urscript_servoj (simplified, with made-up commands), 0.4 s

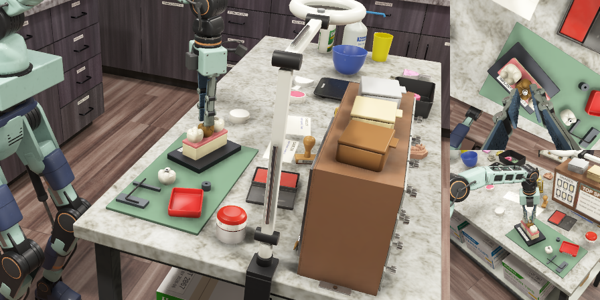R joints -12 48 -21 64 17 70 124, 661 10 121, 2 0 -100, 74 -67 2, 22. Torso joints 394. Base. Camera 1164 -1109 701, -33 81 -48, 92 40 5
servoj([-0.2108, 0.8406, -0.3685, 1.1155, 0.2884, 1.2131, 2.1649])
rq_move(215)
set_torso([0.394])
set_base([0.000, 0.000, 0.0000])

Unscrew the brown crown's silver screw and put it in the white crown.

servoj([-0.2485, 0.8488, -0.4465, 1.1235, 0.3560, 1.2205, 2.5293])
rq_move(255)
